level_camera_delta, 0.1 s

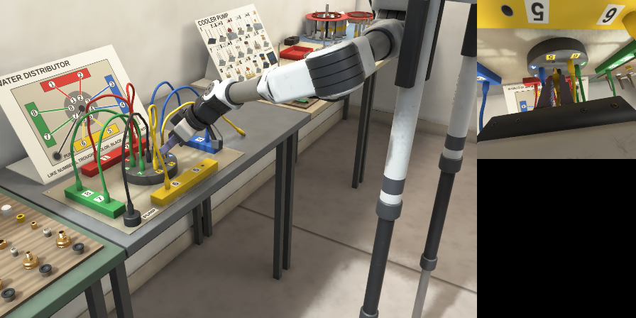R -201 558 1115, -68 71 20, -28 0 -96, 12. Base. Camera 641, -1 47 88, 100 2 0

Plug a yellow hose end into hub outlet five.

R500499500500500500488 B500500500
